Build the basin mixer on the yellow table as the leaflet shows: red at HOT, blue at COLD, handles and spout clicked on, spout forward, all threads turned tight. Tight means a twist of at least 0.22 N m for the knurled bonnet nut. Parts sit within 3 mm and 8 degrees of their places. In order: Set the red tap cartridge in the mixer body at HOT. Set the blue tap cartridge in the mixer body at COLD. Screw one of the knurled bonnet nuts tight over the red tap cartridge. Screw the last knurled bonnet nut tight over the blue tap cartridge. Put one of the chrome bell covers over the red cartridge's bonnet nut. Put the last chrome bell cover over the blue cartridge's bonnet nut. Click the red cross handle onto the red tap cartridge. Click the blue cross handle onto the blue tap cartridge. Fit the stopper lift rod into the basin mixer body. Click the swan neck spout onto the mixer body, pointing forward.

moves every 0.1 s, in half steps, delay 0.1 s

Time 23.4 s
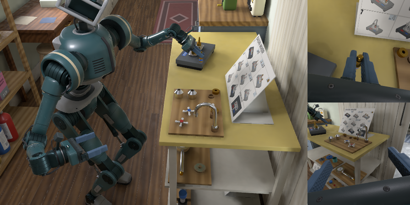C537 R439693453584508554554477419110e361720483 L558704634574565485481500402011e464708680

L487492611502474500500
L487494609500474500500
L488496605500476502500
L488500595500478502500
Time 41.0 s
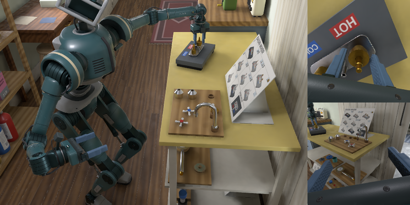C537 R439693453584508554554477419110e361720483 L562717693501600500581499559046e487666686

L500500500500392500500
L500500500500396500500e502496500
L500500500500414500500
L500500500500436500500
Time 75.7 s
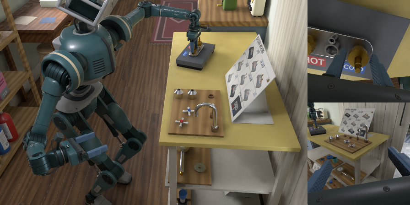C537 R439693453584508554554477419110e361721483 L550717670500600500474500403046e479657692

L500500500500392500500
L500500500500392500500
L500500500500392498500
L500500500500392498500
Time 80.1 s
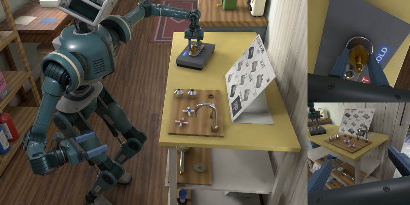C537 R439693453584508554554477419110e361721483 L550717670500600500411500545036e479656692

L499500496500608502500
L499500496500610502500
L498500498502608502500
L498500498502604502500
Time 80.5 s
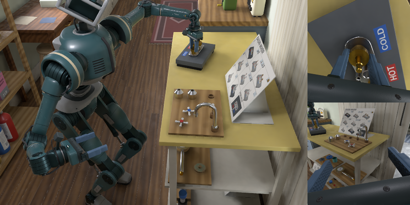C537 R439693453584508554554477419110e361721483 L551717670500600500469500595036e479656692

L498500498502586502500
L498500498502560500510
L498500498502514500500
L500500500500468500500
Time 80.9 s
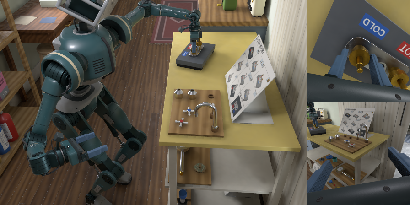C537 R439693453584508553554477419110e361721483 L550717670500600500511500599046e479656692

L500500500500428500500
L500500500500404500500
L500500500500394500500
L500500500500392500500
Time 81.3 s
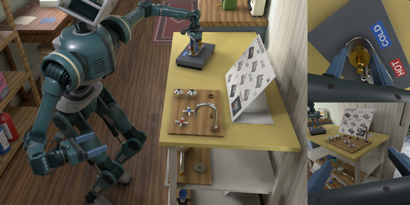C537 R439693453584508554554477419110e361721483 L550717670500600500442500582046e479656691

L500500500500392500500
L500502500500392500500
L500502502500390500500
L500500500500392498500
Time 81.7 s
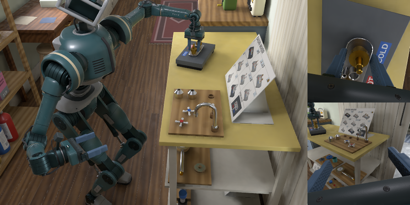C537 R439693453584508554554477419110e361721483 L550717670499600500403499526046e479656691

L500498500500392498500
L500498500498392498500
L500500500498392500500e497504504
L500500500500392500500
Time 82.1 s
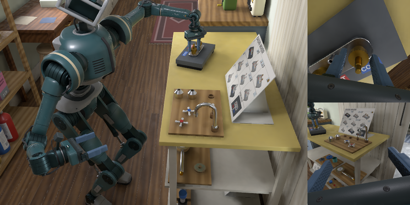C537 R439693453584508554554477419110e361721483 L550717670500600500413500450046e479656692

L500500500500392500500
L500500500500392500500
L500500500500392498500
L500500500500392498500
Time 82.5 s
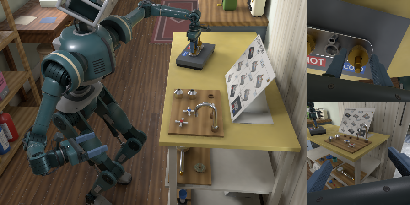C537 R439693453584508554554477419110e361721483 L550717670500600500484500401046e479657692

L500500500500392500500
L500500500498392500500
L500502500500392500500
L500500500500392500500
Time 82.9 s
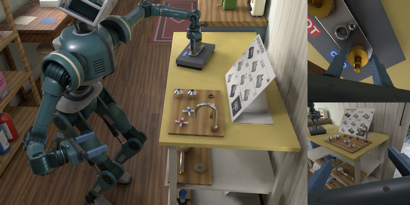C537 R439693453584508554554477419110e361721483 L550717670500600500550500413046e479656692

L500500500500392500500
L500500500500392500500
L500500500500392500500
L500500500500392498500
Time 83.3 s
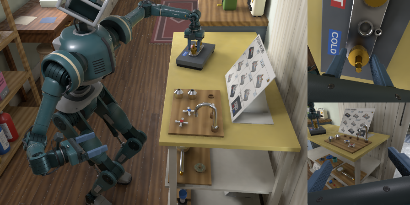C537 R439693453584508554554477419110e361721483 L550717670500600500597500474046e479656691

L500500500500392498500
L500500500500392500500
L500500500498392500500
L500500500498394500500
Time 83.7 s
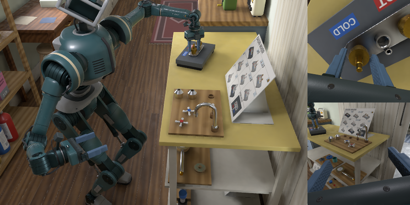C537 R439693453584508554554477419110e361721483 L550717670500600500587500550046e479656692

L500500500500412500500
L500500500500438500500
L500500500500466500500
hold
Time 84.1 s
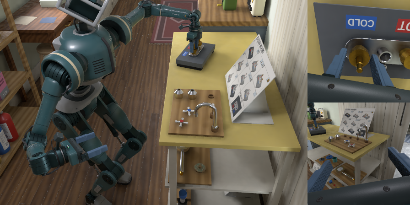C537 R439693453584508554554477419110e361721483 L550717670500600500553500585046e479656692

hold
hold
L500500500500522500479
L500500500500548500500
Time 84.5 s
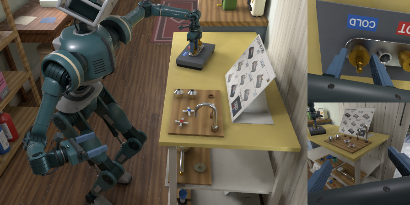C537 R439693453584508554554477419110e361721483 L550717670500600500557500582043e479656692

L500500500500576500500
L500500498500596500500
L500500498500606500500
L500500498500608500500
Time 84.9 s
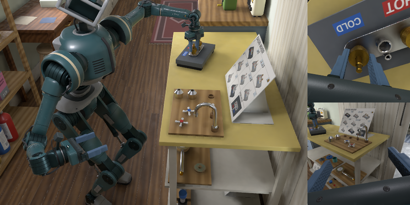C537 R439693453584508554554477419110e361721483 L550717670500600500595500531036e479656692

L500500498500608500500
L500500498502608500500
L500500498502608500500
L500500498500610502500
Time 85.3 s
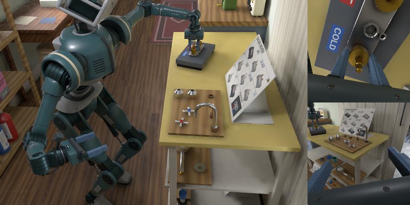C537 R439693453584508554554477419110e361721483 L550717670501600500585499447036e479655692

L500500498500610502500
L500500498502608502500
L500500498502608500500
L500500498502608500500
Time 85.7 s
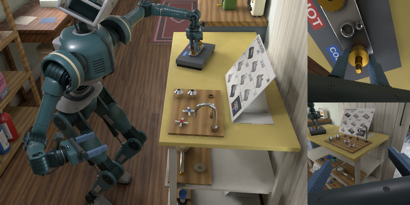C537 R439693453584508554554477419110e361721483 L550717670500600500531500405036e479656692

L500500498502608500500
L500500498502608500500
L500500498502608500500
L500500498500610500500
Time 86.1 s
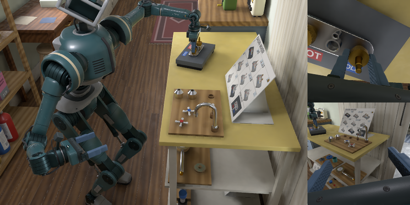C537 R439693453584508554554477419110e361721483 L550718670500600500455500411036e479656692

L500500498500608500500
L500500498500608500500
L500500498500608500500
L500500498502608500500
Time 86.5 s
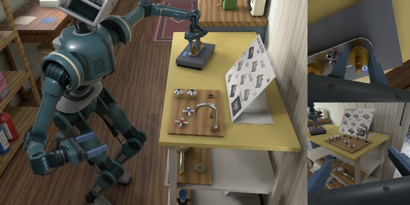C537 R439693453584508554554477419110e361721483 L550718670500600500402500478036e479656692

L500500498502608500500
L500500498500610500500
L500500498500610502500
L500500498500608502500
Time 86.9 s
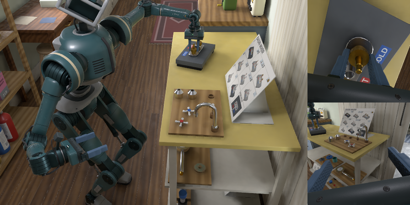C537 R439693453584508554554477419110e361721483 L550718670500600500416500554036e479656692

L500500498500608502500
L500500498502608502500
L500500498502608500500
L500500498502604500500
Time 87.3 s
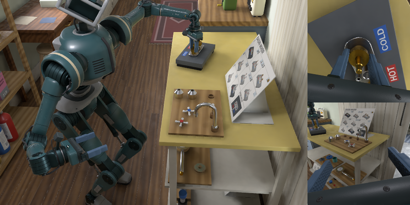C537 R439693453584508554554477419110e361721483 L550718670500600500479500598036e479656692

L500500498502586500500
L500500498502560500510
L500500498502514500500
L500500498500468500500
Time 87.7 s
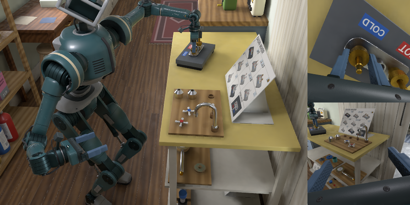C537 R439693453584508553554477419110e361721483 L551718670500600500507500600046e479656691

L498500500500428500500
L498500502500404500500
L500500502500394500500
L502500500500392500500
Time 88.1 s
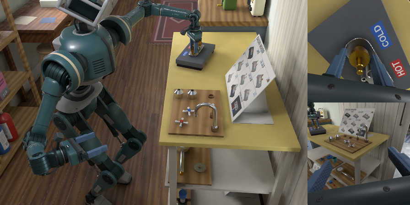C537 R439693453584508554554477419110e361721483 L550718670500600500451500587046e479655691

L500500500500390500500
L500500500500392500500
L500500500500392500500
L500500500500392500500
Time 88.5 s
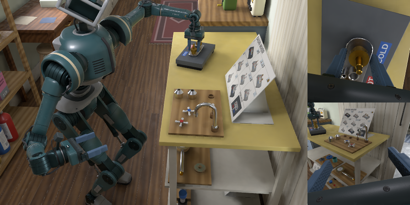C537 R439693453584508554554477419110e361721483 L550718670500600500404500526046e479656691

L500500500500392498500
L500500500500392498500
L500500500498392500500
L500500500498392500500e500504502
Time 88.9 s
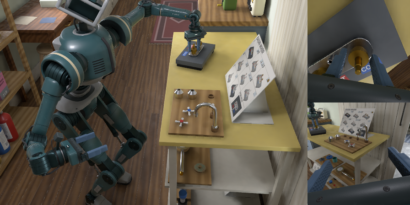C537 R439693453584508554554477419110e361721483 L550718670500600500413500450046e479656691

L500500500500392500500
L500500500500392498500
L500500500500392498500
L500500500500392500500
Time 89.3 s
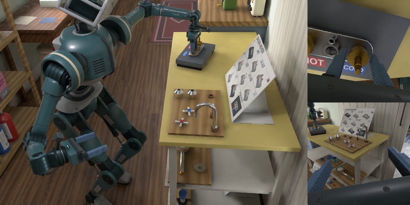C537 R439693453584508554554477419110e361721483 L550718670500600500474500403046e479656692

L500500500500392500500
L500500500500392500500
L500500500500392500500
L500500500500392500500
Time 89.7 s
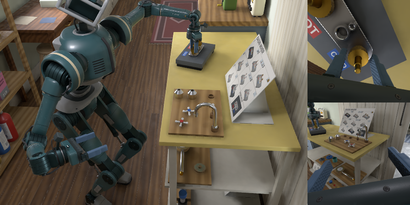C537 R439693453584508554554477419110e361721483 L550718670500600500550500413046e479656691

L500500500500392500500
L500500500500392498500
L500500500500392498500
L500500500500392500500
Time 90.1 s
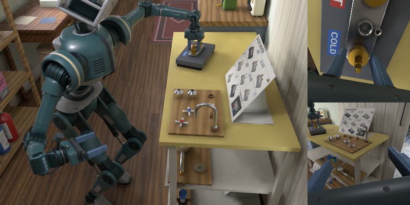C537 R439693453584508554554477419110e361721483 L550718670500600500597500474046e479656691

L500500500498392500500
L500500500498392500500
L500500500500392500500
L500500500500394500500
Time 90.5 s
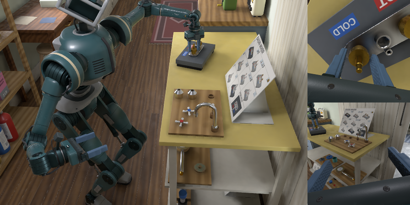C537 R439693453584508554554477419110e361721483 L550718670500600500587500550046e479656691

L500500500500414500500
L500500500500438500500
L500500500500466500500
hold
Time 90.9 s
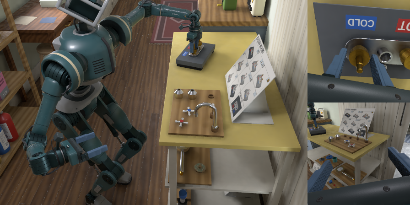C537 R439693453584508554554477419110e361721483 L551718670500600500554500584046e479656691

hold
hold
L500500500500522500479
L500500500500548500500
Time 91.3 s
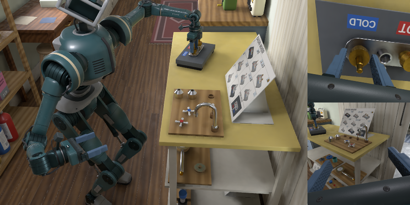C537 R439693453584508554554477419110e361721483 L550718670500600500558500582043e479656691

L500500500500578500500
L498500498500598500500
L500500500500608500500
L500500500500612500500
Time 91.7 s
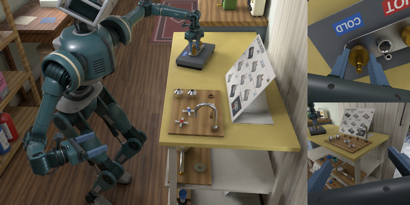C537 R439693453584508554554477419110e361721483 L550718670500600500595500530036e479655691

L500500500500612500500
L500500500502610500500
L500500500502610500500
L500500498502608500500
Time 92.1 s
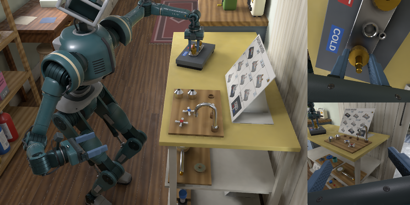C537 R439693453584508554554477419110e361721483 L550718670501600500588499452036e479655692

L500500498500590502500
L500500498500570502500
L500500498502560500500
L500500498502558500500
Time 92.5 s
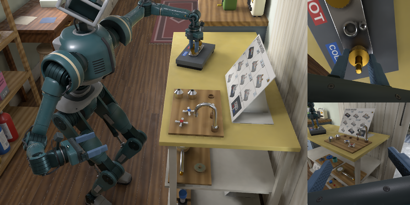C537 R439693453584508554554477419110e361721483 L550718670500600500549500413036e479655692

L500500498502560500500
L502500498500556500500
L500500498500538500500
hold
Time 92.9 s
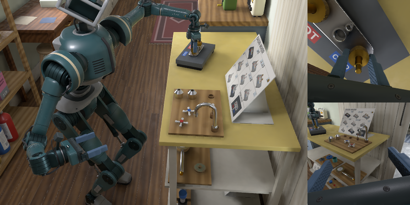C537 R439693453584508554554477419110e361721483 L550718670500600500516500401036e479655691

L500500498
hold
L500500498500506500500
L500500498500524500500e502510502
L500500498500544500500
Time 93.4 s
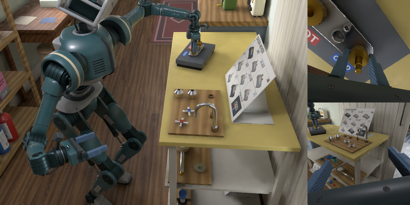C537 R439693453584508554554477419110e361721483 L550718670500600500512500401036e479655692

L502500498500554500500
L500500498500554502500
L500500498500536502500
hold
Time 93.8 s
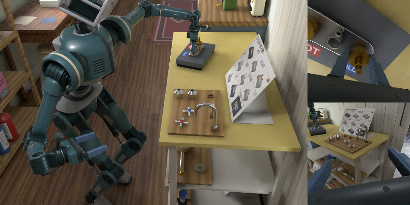C537 R439693453584508554554477419110e361721483 L550718670500600500478500402037e479657691

hold
L500500498500524500500
L500500498500546500500
L498500498500556500500
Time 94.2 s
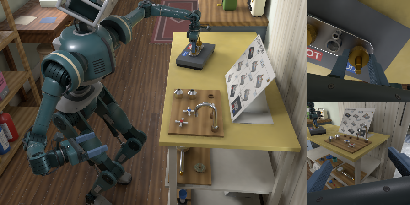C537 R439693453584508554554477419110e361721483 L551718670500600500466500406037e479657691

L498500498500552500500
L498500498500534500500
hold
hold
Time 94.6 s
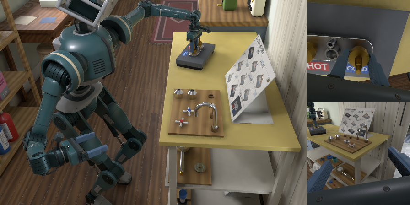C537 R439693453584508554554477419110e361721483 L550718670500600500441500419037e479656692

hold
L498500498498504500510
hold
hold
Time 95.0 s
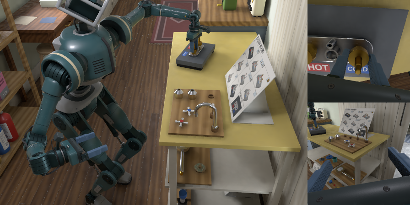C537 R439693453584508553554477419110e361721483 L550718670500600500440500420046e479656692

hold
L500488500
L500466498497500495500
L500442486491502490500
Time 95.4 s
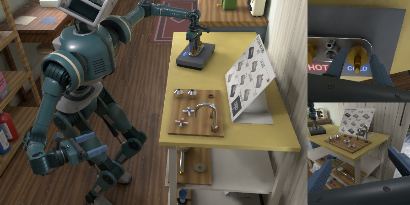C537 R439693453584508554554477419110e361721483 L550713669503600498439500420046e478655692

L498420467488504486500
L494422442487504483500
L490444419487504482500
L486474402487504482524
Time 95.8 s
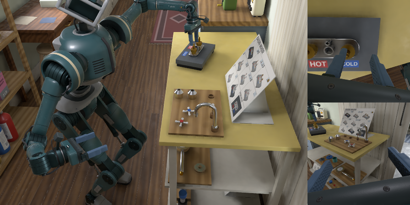C537 R439693453584508554554477419110e361721483 L549700658513599490437500422046e473648693

L485498396485504483500
L484514394485506483500
L483524396485506483500
L483530398485504483500
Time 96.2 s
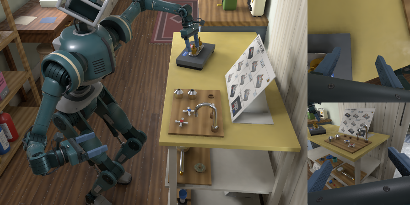C537 R439693453584508554554477419110e361721483 L545702636524595479435500424070e473648694

L485534398485504483500
L485536398485506483500
L485538400485506483500
L483538400484504485500
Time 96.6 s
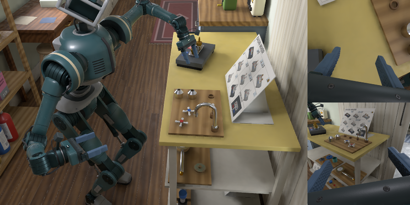C537 R439693453584508554554477419110e361721483 L542710615535588469432501427070e478655692

L483538398484504485500
L483536400485504483500
L483534400485506483500
L483528400484506485500
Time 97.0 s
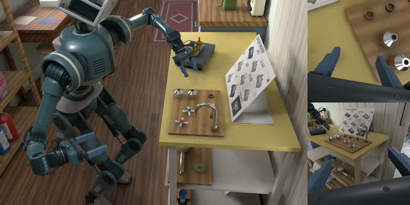C537 R439693453584508554554477419110e361721483 L538717594543580458430500429070e486671686

L482522404484504485500e534578453
L485514420488502488500
L489506443491502490500
L495502469495502495500
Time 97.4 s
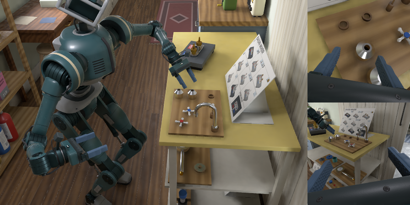C537 R439693453584508554554477419110e361721483 L535720576549571449428500431070e492685677

L498502487
L500500498
hold
hold
L503512492
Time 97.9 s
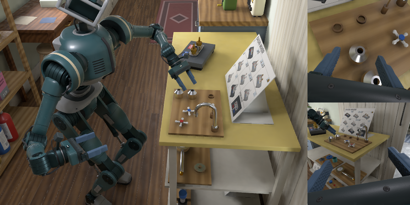C537 R439693453584508554554477419110e361721483 L535721575549571449428500431070e493686676

L509526485
L514538480
L516542480500500500484
L513536484
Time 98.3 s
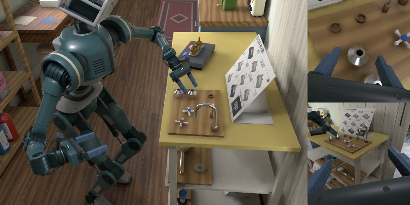C537 R439693453584508554554477419110e361721483 L537726572549571449428500431070e493692672

L508524489
L505510495
hold
hold
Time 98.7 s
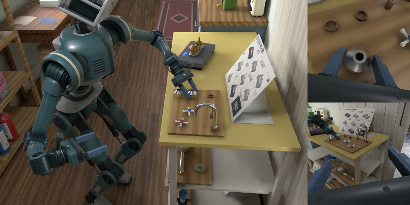C537 R439693453584508554554477419110e361721483 L539731570549571449428500431054e494694671

L500500500500500500480
hold
hold
hold
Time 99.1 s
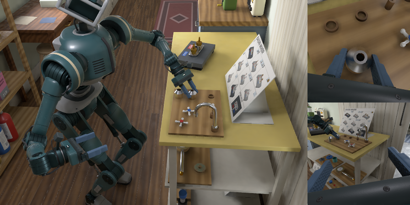C537 R439693453584508554554477419110e361721483 L539731570549571449428500431045e494694671

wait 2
L500496500
L501488504
L508466526500492498500
L513446553500482498500
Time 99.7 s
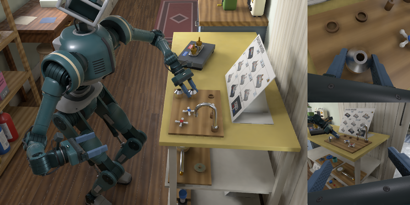C537 R439693453584508554554477419110e361721483 L539728572550571450429500429045e494692672

L517440578500478500500
L521446593500476502500
L523452601498474500500
L523456603500474500500
